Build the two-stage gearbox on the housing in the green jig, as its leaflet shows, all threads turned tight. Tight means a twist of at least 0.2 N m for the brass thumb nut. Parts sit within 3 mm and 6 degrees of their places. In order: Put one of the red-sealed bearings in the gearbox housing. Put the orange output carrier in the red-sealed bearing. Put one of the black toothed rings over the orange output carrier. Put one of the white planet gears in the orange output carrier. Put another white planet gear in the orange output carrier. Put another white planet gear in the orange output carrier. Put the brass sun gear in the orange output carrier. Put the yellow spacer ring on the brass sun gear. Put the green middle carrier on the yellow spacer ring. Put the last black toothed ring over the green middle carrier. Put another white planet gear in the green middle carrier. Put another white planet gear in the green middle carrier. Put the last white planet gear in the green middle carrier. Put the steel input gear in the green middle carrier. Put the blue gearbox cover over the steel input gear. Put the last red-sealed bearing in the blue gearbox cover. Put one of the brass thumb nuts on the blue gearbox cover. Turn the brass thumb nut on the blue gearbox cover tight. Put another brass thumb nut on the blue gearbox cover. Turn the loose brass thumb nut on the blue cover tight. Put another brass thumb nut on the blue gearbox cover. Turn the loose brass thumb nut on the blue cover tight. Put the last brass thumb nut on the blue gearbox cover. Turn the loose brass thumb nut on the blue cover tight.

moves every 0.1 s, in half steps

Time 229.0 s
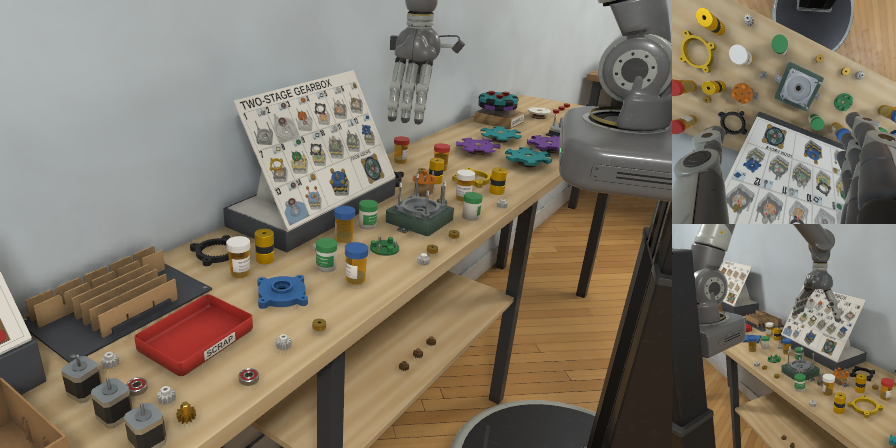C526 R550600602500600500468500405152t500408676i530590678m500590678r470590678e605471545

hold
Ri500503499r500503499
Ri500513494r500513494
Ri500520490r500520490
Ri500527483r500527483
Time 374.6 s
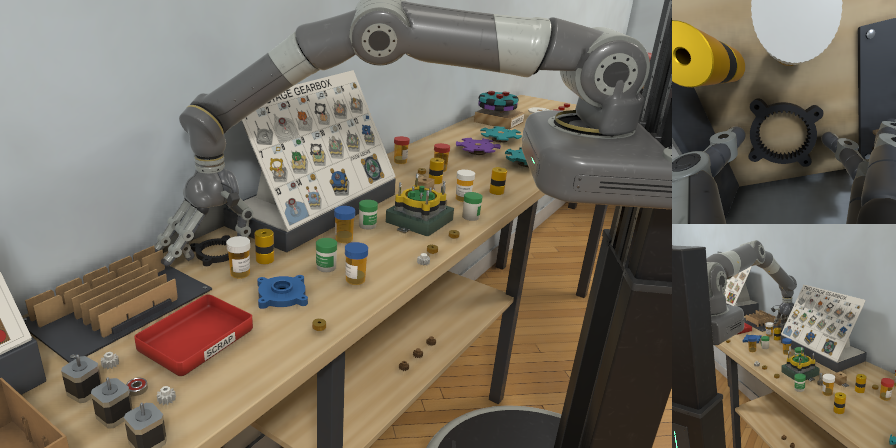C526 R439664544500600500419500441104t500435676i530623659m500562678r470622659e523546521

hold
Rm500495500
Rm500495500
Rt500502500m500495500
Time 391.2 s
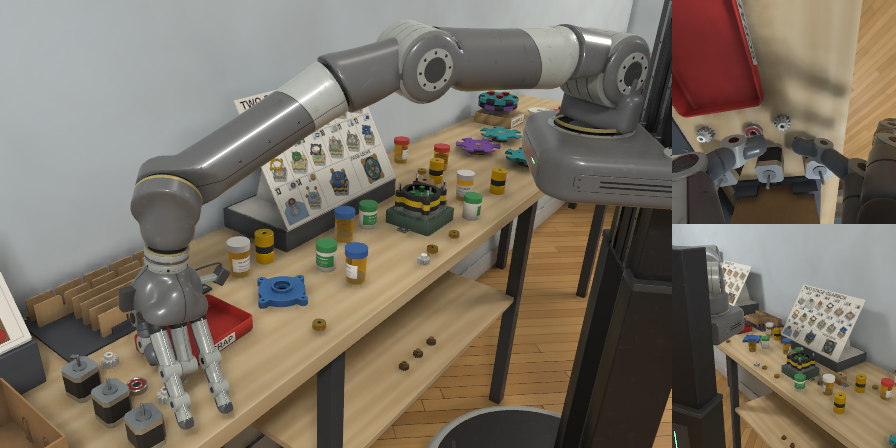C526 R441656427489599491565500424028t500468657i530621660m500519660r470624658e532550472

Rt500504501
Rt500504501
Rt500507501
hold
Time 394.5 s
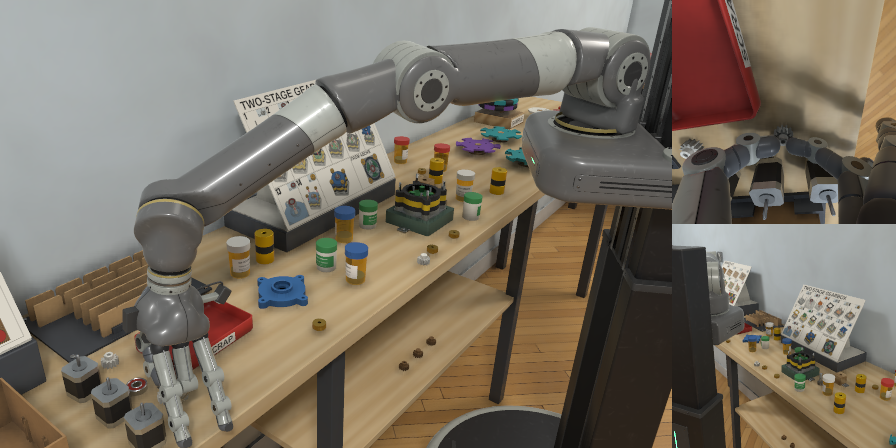C526 R441664428489599491565500424006t500483658i530617663m500513660r470612668e531558472

R500488500i500492506r500496503
R500490500i500492505r500499500
R500494500i500492505r500501499
Ri500492505
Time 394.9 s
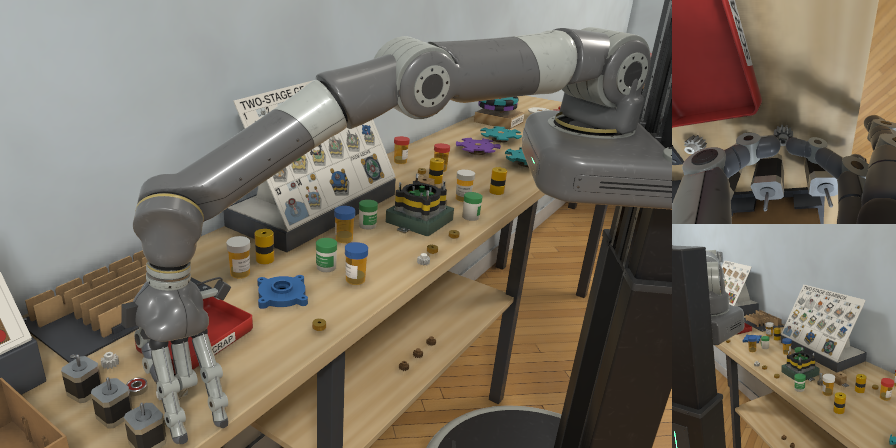C526 R441662427489599491565500424006t500483658i530607669m500513660r470604673e531556472

Ri500492505r500503498
Ri500492505
R500492502i500491504
R500470502
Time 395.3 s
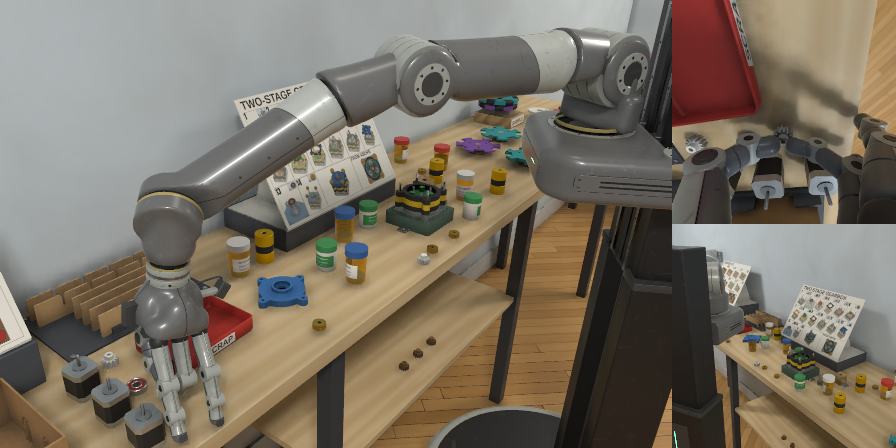C526 R441661428489599491565500424006t500483658i530597675m500513660r470604673e531555472

R500444502e505454495
R502422502500502500500e509438494
R508410509500506498500e514422501
R518408521497516496500
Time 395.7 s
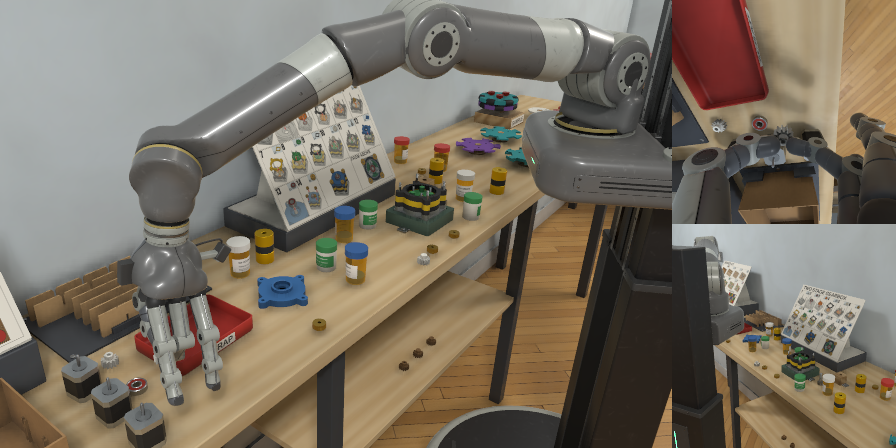C526 R442644429489599491562499421006t500483658i530595676m500513660r470604673e533541472

R529416537497528494500
R541434555497542492500
R551456568496552491500
R557480577494558489500
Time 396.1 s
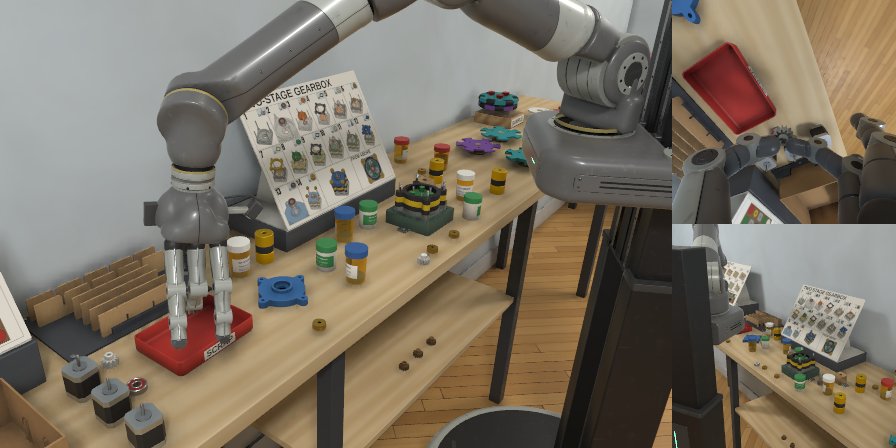C526 R451631442491599490532494405006t500483658i530595676m500513660r470604673e540518476

R560494580494562489500
R562498582496564489500
R562498582496562489500e532448510
R560500580496562489500e530456511
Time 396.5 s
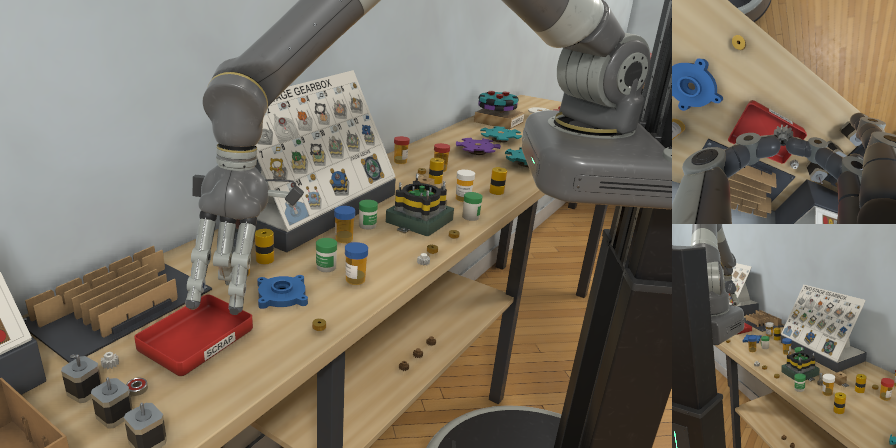C526 R463631458493599490489489401006t500483658i530595676m500513660r470604673e547504480

R560500580498562490500
R560500580498562490500
R562500580498562488500
R562500580498560488500
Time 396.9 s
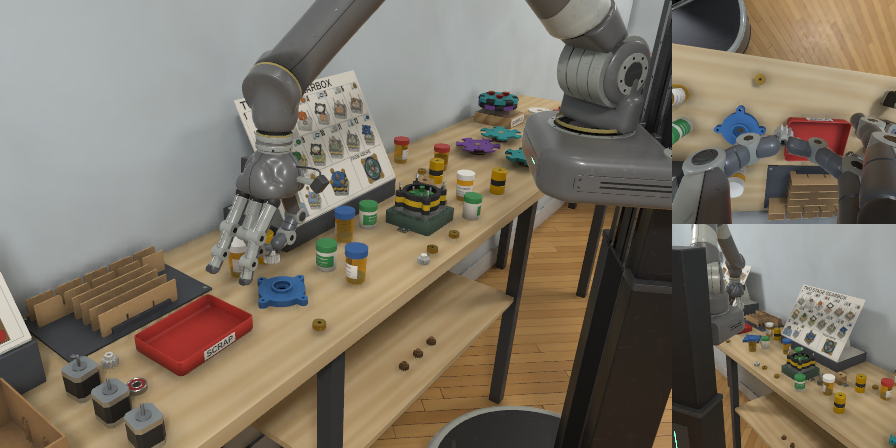C526 R478631478495599490438489422006t500483658i530595676m500513660r470604673e553495484

R560500580498560490500
R560500580498562490500
R560500580498562488500e516480511
R560500580498562488500e514484510
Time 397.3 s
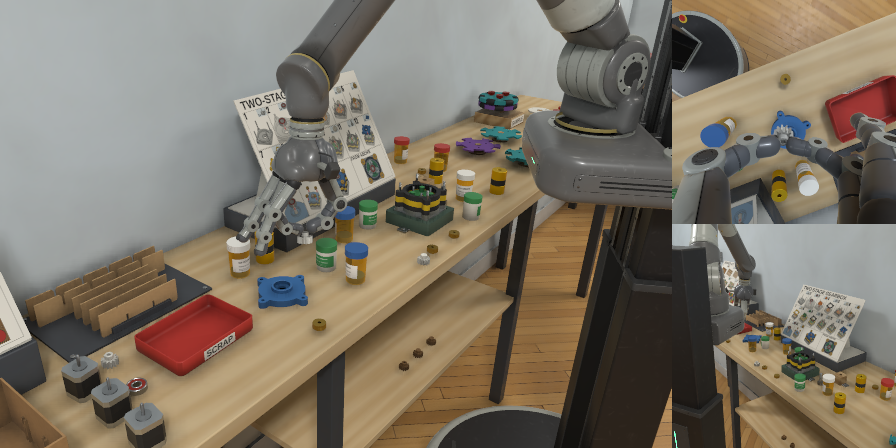C526 R492631496498599490409494460006t500483658i530595676m500513660r470604673e557489489

R560500580500562490500
R560500580500560490500
R562500580500560490500
R560500580500562488500
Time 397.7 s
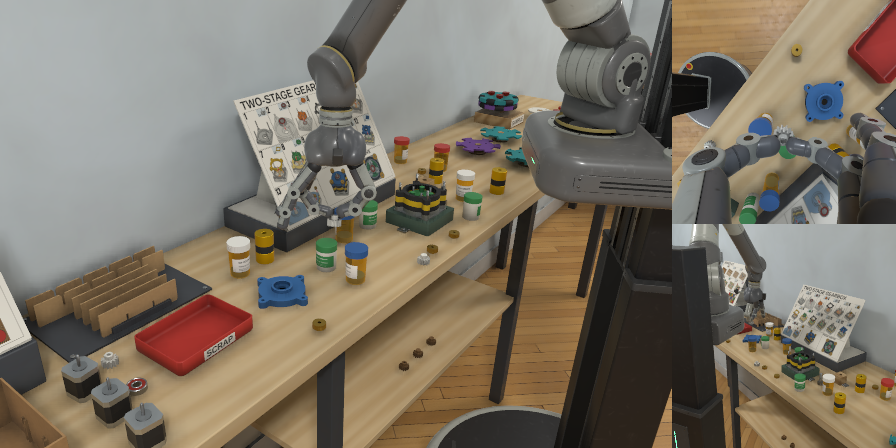C526 R505631514500599490400501507006t500483658i530595676m500513660r470604673e560485493

R560502580500562488500
R560502580502562489500e500498510
R562500580502562489500e498500509
R561500578502560489500e492502514
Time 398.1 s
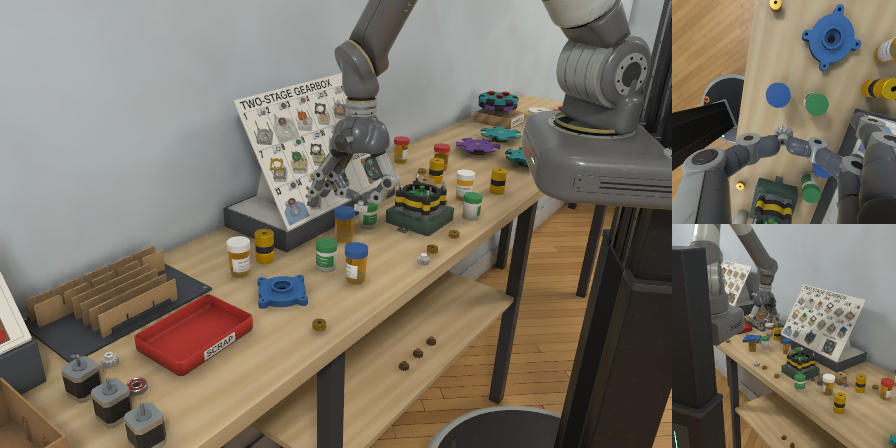C526 R517631530502599489413507548006t500483658i530595676m500513660r470604673e560484496

R560500580502560489500e489504516
R560500580502562489500e485508517
R560500580502562489500
R560500580504562489500
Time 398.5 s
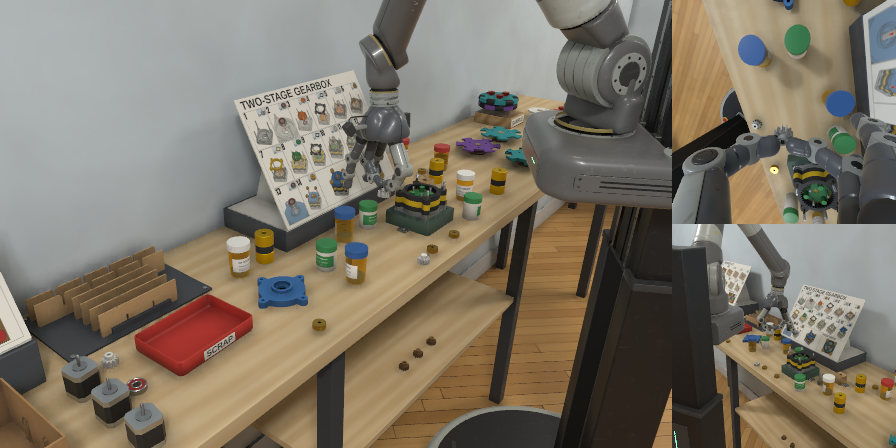C526 R532631550505599489451512586006t500483658i530595676m500513660r470604673e557485501

R562500580504560489500
R562500580504560489500
R560500580506562489500
R559502578506562489500e462534527
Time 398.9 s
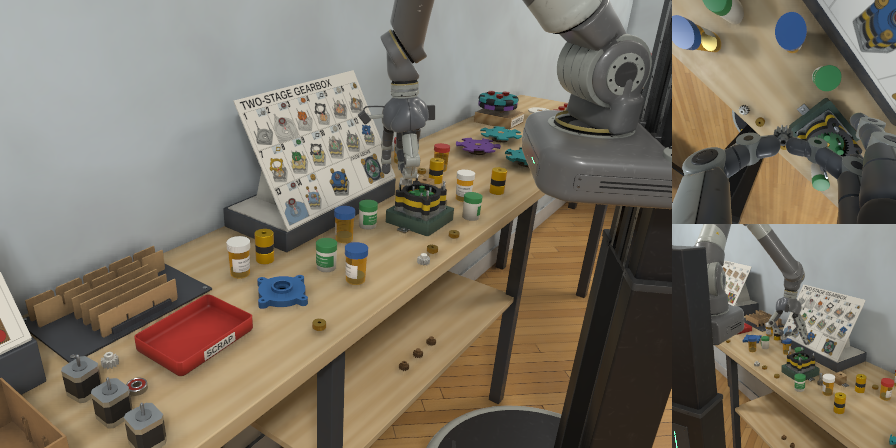C526 R545631568508599489498511599006t500483658i530595676m500513660r470604673e551490507

R559502578506560489500e461538534
R560506580506560491500e461542544
R557516577506558491500
R549532566506550491500
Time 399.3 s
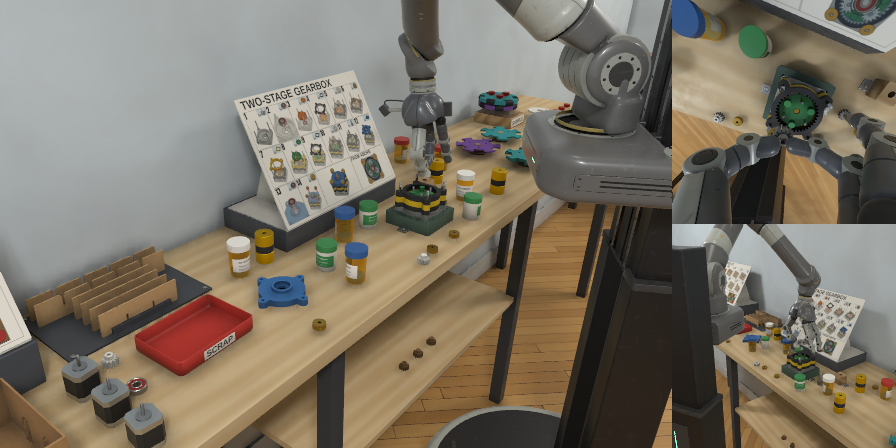C526 R558634585510599489543506590006t500483658i530595676m500513660r470604673e543499517

R538542552505538493500
R522544529504522497500
R510536510502508500500
R502518502502502500500
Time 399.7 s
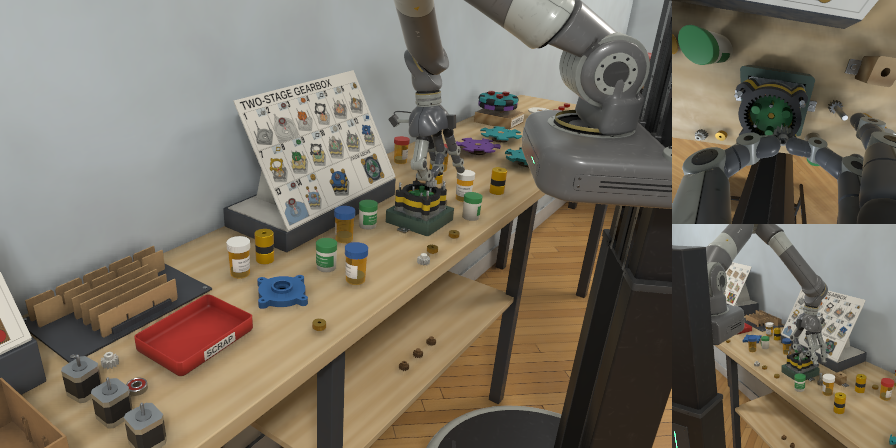C526 R563642591511599488556504583006t500483658i530595676m500513660r470604673e537509526

hold
R500500498
hold
R500500500
hold
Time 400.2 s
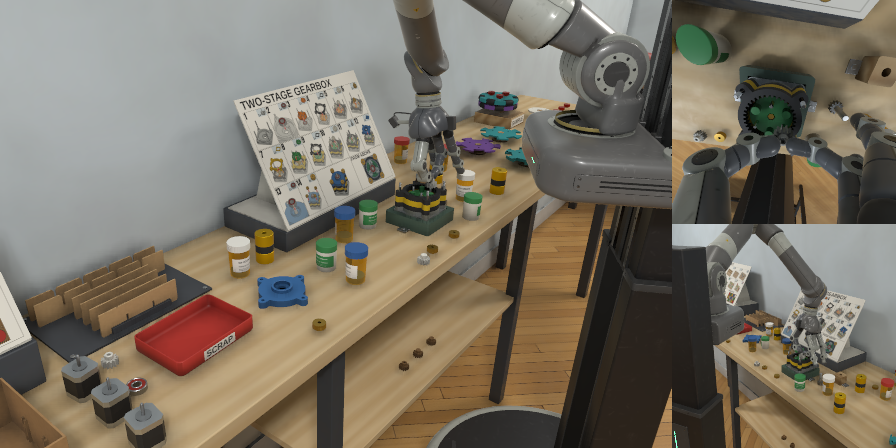C526 R562642590511599489556503583006t500483658i530595676m500513660r470604673e536509526

hold
hold
R500504500500504500500
R498508500500506500500
R498508500498504500500
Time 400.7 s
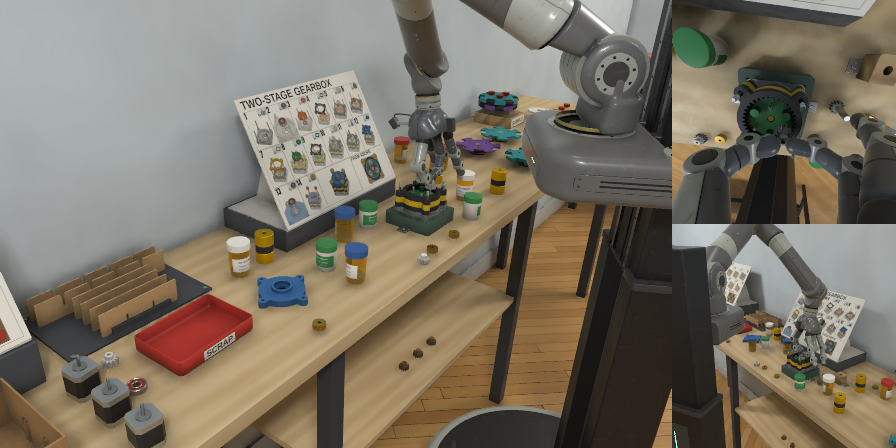C526 R562644590511599488558503581006t500483658i530595676m500513660r470604673e536510526

R500502500
hold
hold
hold
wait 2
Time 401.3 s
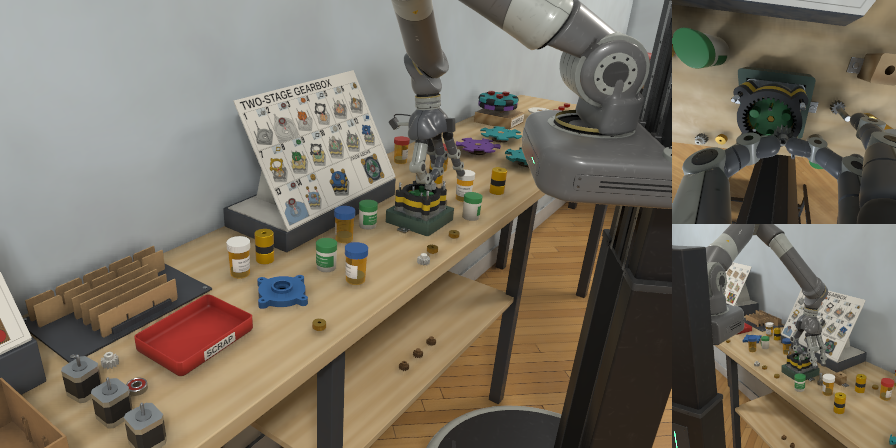C526 R562644590510599488558504581006t500483658i530595676m500513660r470604673e536510527

R500502500502502500500
R500508500502506502500
R502510500500506502500
R502510500500504502500
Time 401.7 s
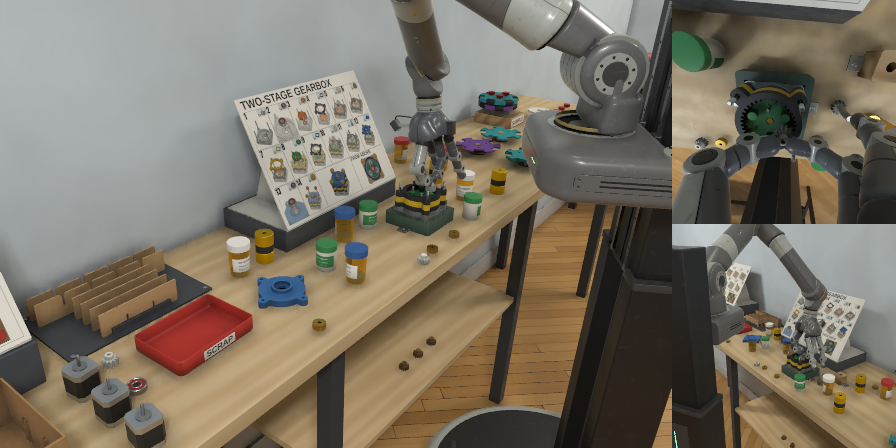C526 R562645590509599488561504579006t500483658i530595676m500513660r470604673e535511528

R500512500
R500512498
R500510498
hold
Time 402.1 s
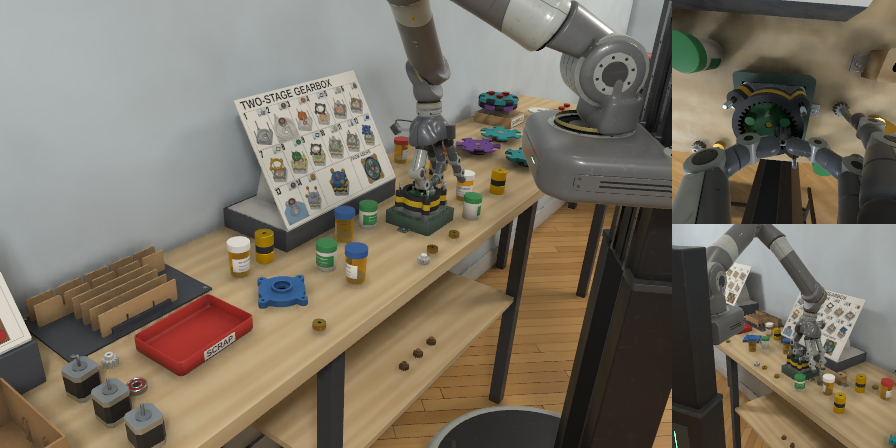C526 R562648590509599488561504579006t500483658i530595676m500513660r470604673e535512529

R500502500
hold
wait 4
Rt500502499m500497499r500502499
Rt500499500m500499500r500501500
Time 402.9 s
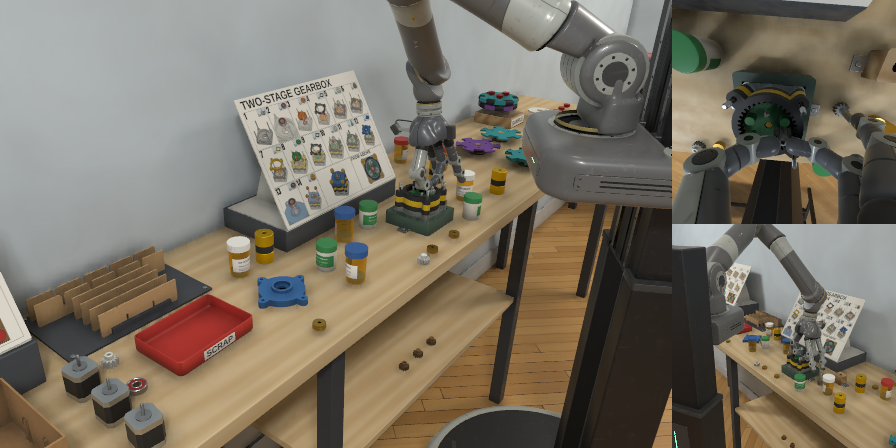C526 R562648590509599489561504579006t500483658i530595676m500513660r470605672e535512529

Rt500498500m500502500
Rt500497500m500503500
hold
Ri500505498m500503500r500504497
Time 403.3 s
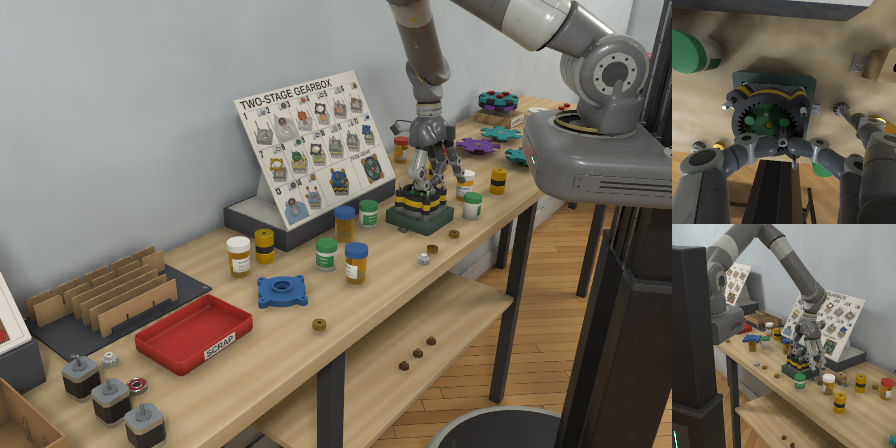C526 R562648590509599488561504579011t500481658i530595676m500515660r470604673e535512529

Ri500515492r500508494
Ri500517491r500514490
Ri500516490
Ri500514490
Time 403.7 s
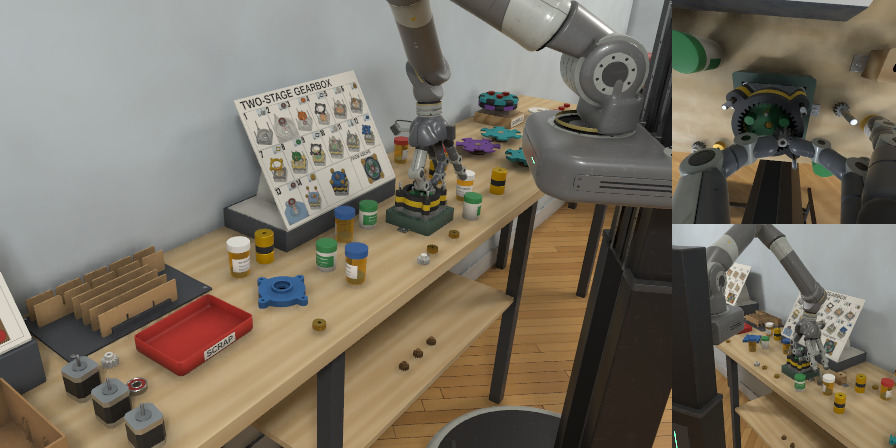C526 R562648590509599489561504579013t500480658i530614665m500517660r470614666e535512529

Ri500512491r500511491
hold
Ri500504497r500505496
R500486500502500502500i500501499m500501500r500503497
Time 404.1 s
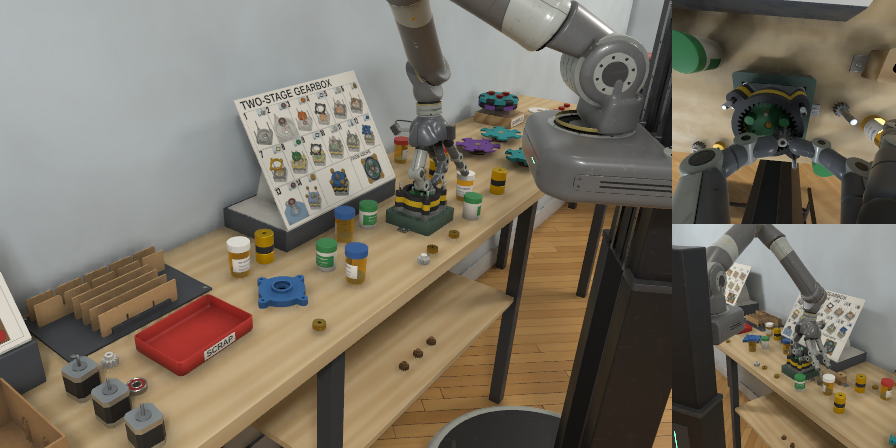C526 R562648590509599489561504579013t500480658i530624657m500517660r470622659e535512529

R502460500505500503500r500502498
R502436498509500506500e527448460
R502416498512500510500i500503497e541434448
R502416498512500508500
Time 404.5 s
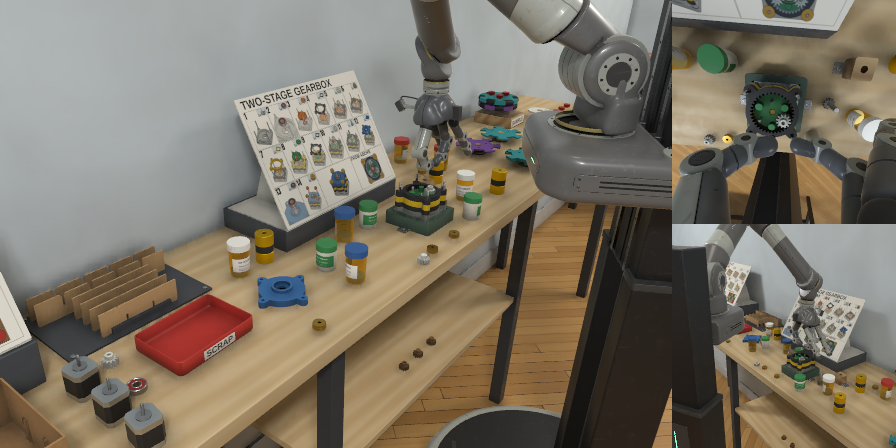C526 R562632590502600497561501579014t500480658i530622660m500518660r470624657e541501521

R502434498509500506500
R500460500
R500484500500500502500
R498498500500500500500
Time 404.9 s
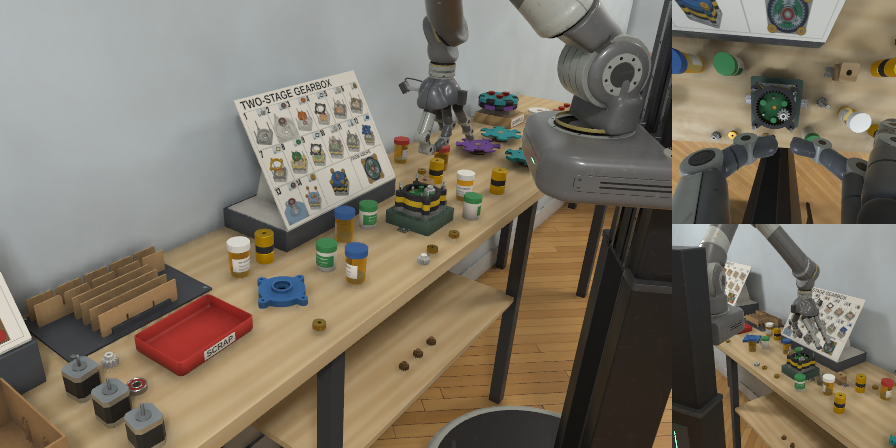C526 R563625590500600500561500579014t500480658i530622659m500518660r470624657e548493515

R500500500
hold
B496500500
B485500500
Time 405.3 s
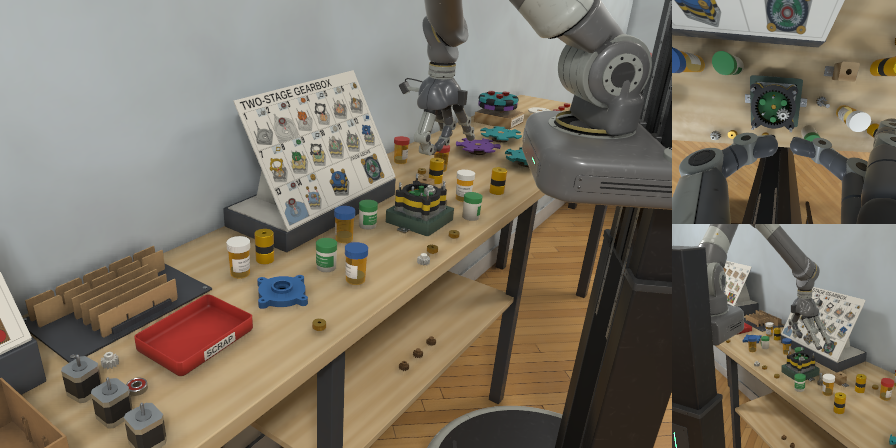C526 R563625590500600500561500579014t500480658i530622659m500518660r470624657e548494514

B471500500
B457500500
B448500500
B445500500
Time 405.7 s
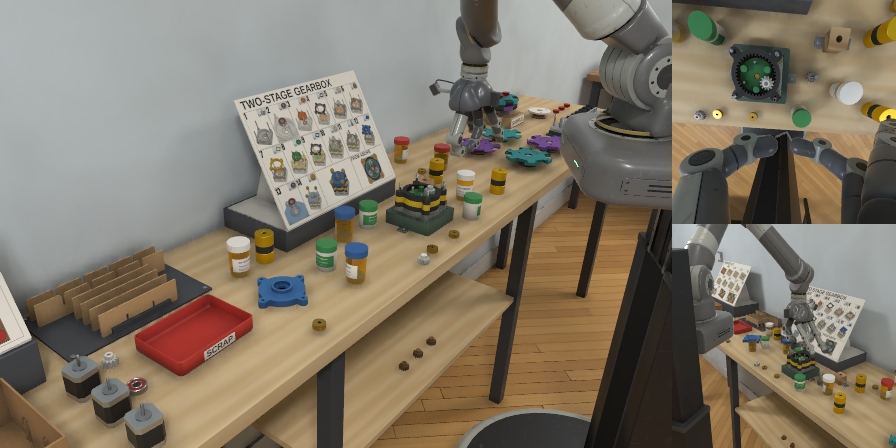C526 R584625587500600500561500579014t500480658i530622659m500518660r470624657e565494512

B447500501
B452500501
B462500500
B477500500
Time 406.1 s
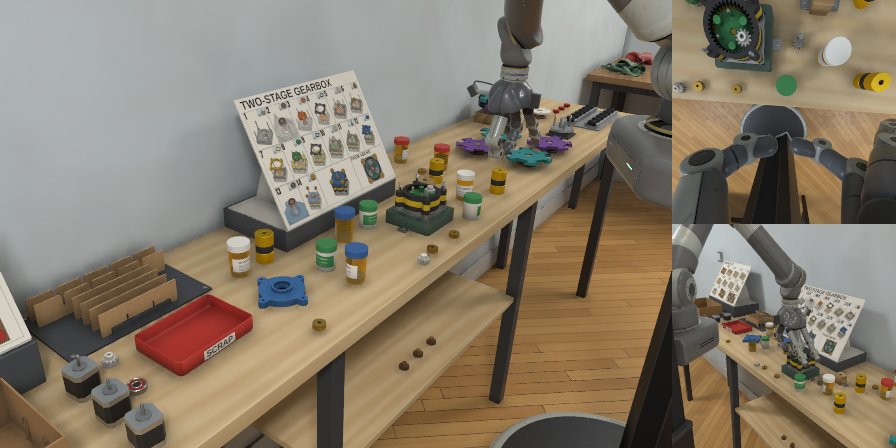C526 R601624584500600500561500579014t500480658i530622659m500518660r470624657e586494509

hold
hold
hold
hold
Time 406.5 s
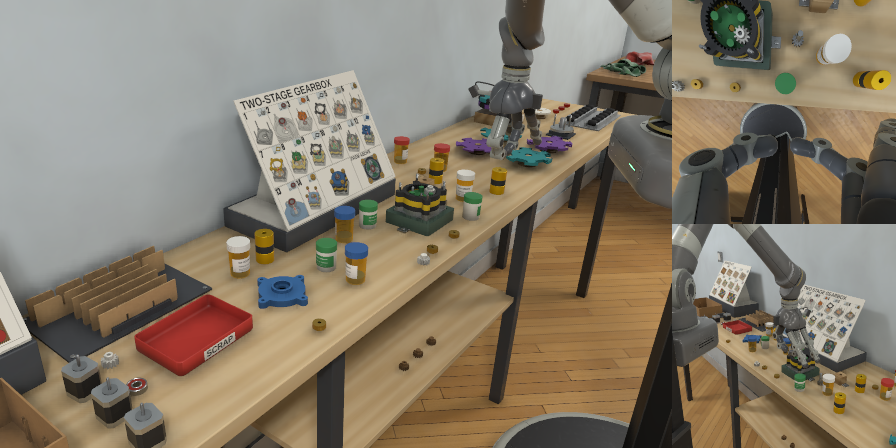C526 R603625584500600500561500579014t500480658i530622659m500518660r470624657e588494508

hold
hold
hold
hold
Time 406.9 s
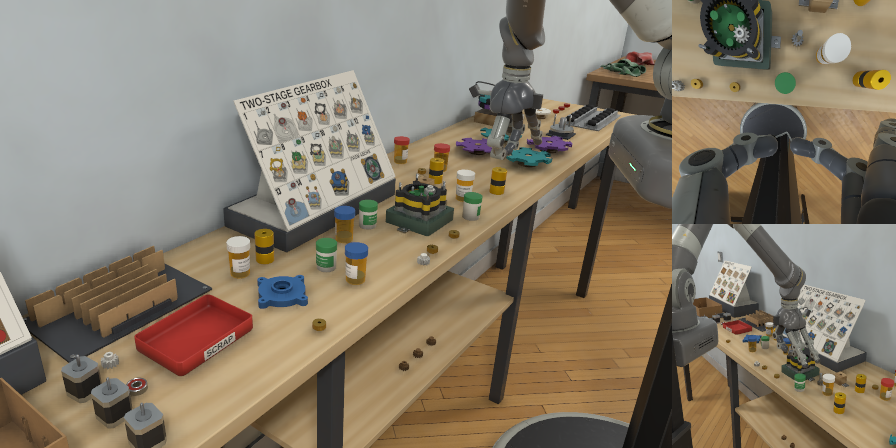C526 R603625584500600500561500579014t500480658i530622659m500518660r470624657e588494508

R485510484500506500500
R466522468500510500500
R446532449500516500500
R433540435500522500500
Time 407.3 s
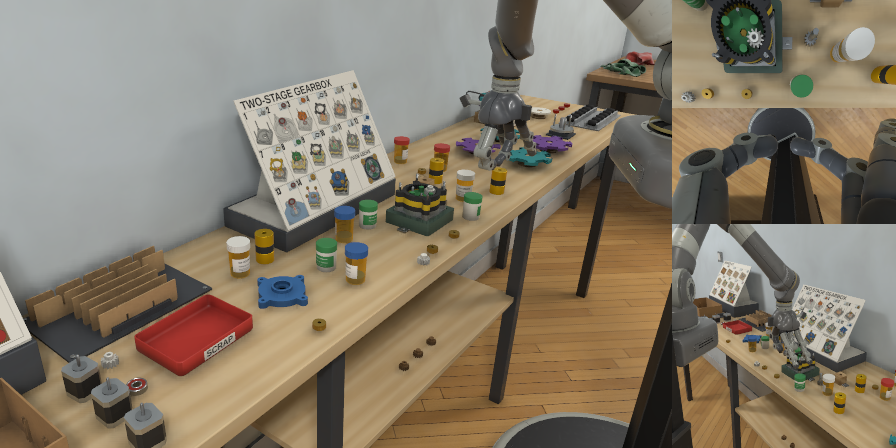C526 R594630575500600500569500573014t500480658i530622659m500518660r470624657e585497502

R423546427500524500500
R419550424500524500500
R418550422500526502500
R420550421500526502500
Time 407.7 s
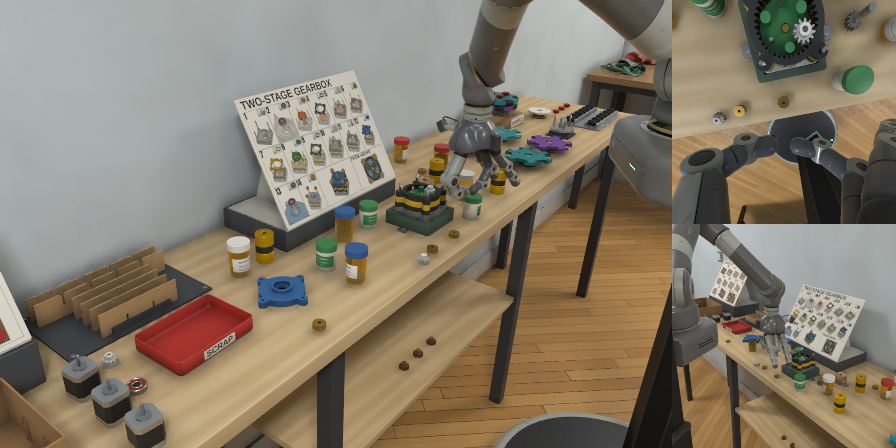C526 R578640561501600500580500560014t500480658i530622659m500518660r470624657e580508484

R418550422500524502500e495560418
R419550424500524502500
R425546426500524502500
R433540437500522502500
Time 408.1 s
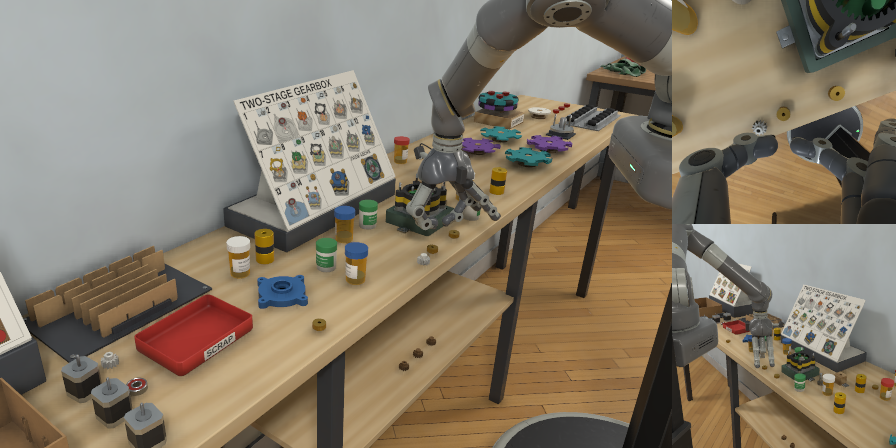C526 R561651543501600501590499543014t500480658i530622659m500518660r470624657e580522467

R450530450498516502500
R463520466498510502500
R483510483
R495504495
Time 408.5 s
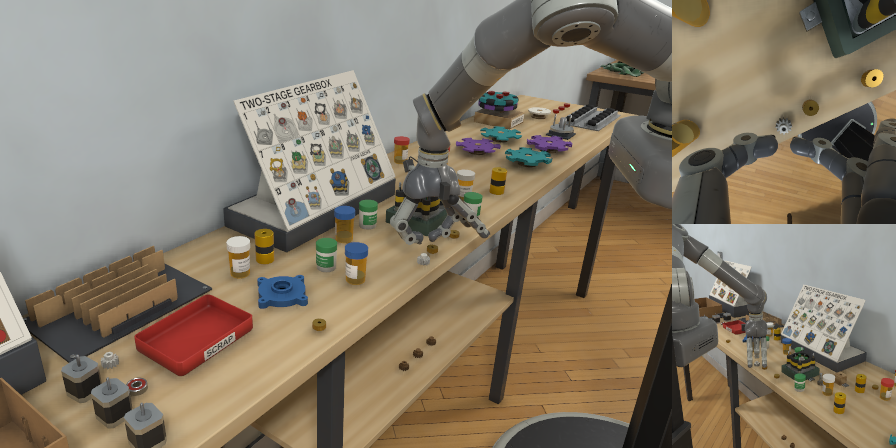C526 R552656535500600500594500535014t500480658i530622659m500518660r470624657e580527461

R500500500500500500500
hold
hold
hold
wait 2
